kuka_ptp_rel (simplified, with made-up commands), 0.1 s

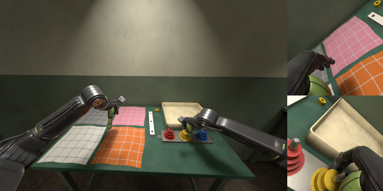R joints 77 53 -77 103 -126 70 -128, 557 -242 846, 0 0 -100, 100 1 0, 36, tips 16 19 125, 24 70 125, 7 70 125, -10 43 56, -22 42 51. L joints 73 41 -51 107 53 -98 49, 534 189 952, 0 0 -100, -100 0 0, 96, tips 15 12 123, 21 -106 124, 4 -106 125, -13 -107 122, -28 -104 102. Torso joints 307. Base. Camera 115 3 1307, 90 4 -44, 4 -100 0

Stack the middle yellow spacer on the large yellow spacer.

R: PTP_REL {A1 -0.26, A2 -0.01, A3 -0.10, A4 -0.07, A5 -0.24, A6 -0.27, A7 0.09}
R: GRIP(21.6)
